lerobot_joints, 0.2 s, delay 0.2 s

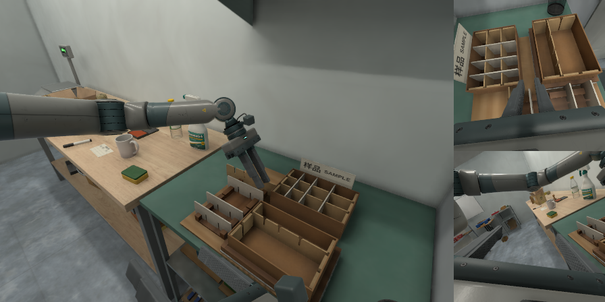R joints -4 11 6 133 -82 93 -17, 349 -59 230, -3 99 -13, 83 -5 -56, 128. L joints 64 26 -69 71 -88 66 -49, 726 46 119, 5 -59 -81, -100 -9 1, 24. Torso joints 825. Camera 266 -288 573, 58 63 -51, 71 -70 -4
{"right_j1.pos": -4.4, "right_j2.pos": 11.4, "right_j3.pos": 6.1, "right_j4.pos": 132.8, "right_j5.pos": -82.3, "right_j6.pos": 92.6, "right_j7.pos": -17.0, "right_grip.pos": 100, "left_j1.pos": 64.3, "left_j2.pos": 25.5, "left_j3.pos": -68.8, "left_j4.pos": 71.1, "left_j5.pos": -88.3, "left_j6.pos": 65.7, "left_j7.pos": -49.0, "left_grip.pos": 19, "t1.pos": 825.1}

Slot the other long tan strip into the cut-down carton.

{"right_j1.pos": -4.4, "right_j2.pos": 11.4, "right_j3.pos": 6.1, "right_j4.pos": 132.8, "right_j5.pos": -82.2, "right_j6.pos": 92.6, "right_j7.pos": -17.0, "right_grip.pos": 100, "left_j1.pos": 65.5, "left_j2.pos": 26.3, "left_j3.pos": -65.7, "left_j4.pos": 56.0, "left_j5.pos": -82.6, "left_j6.pos": 70.1, "left_j7.pos": -65.1, "left_grip.pos": 19, "t1.pos": 825.0}
